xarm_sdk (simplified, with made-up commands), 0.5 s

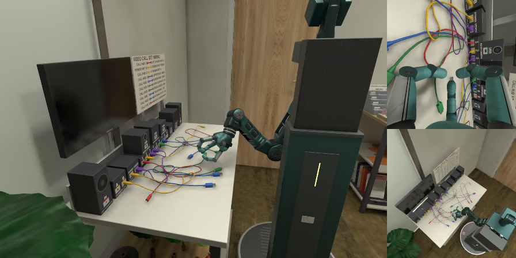R -68 469 69, -22 81 -54, 60 55 58, 21, tips 0 -19 136, 16 9 137, -16 9 136. Base. Camera -964 286 535, 91 22 -35, 23 -97 -1
arm.set_servo_cartesian([-67.7, 469.1, 69.0, 133.0, -37.7, 165.7])
arm.set_gripper_position(118)
arm.move_thumb(0.0, -18.7, 136.4)
arm.move_index(16.0, 9.2, 136.6)
arm.move_middle(-16.1, 9.3, 136.5)
base.move(0.0, 0.0, 0.0)

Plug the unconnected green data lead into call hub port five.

arm.set_servo_cartesian([-51.2, 468.5, 84.6, 114.0, -13.7, 187.2])
arm.set_gripper_position(120)
arm.move_index(16.0, 9.8, 136.7)
arm.move_middle(-16.1, 9.8, 136.6)
base.move(-0.2, 0.0, 0.0)
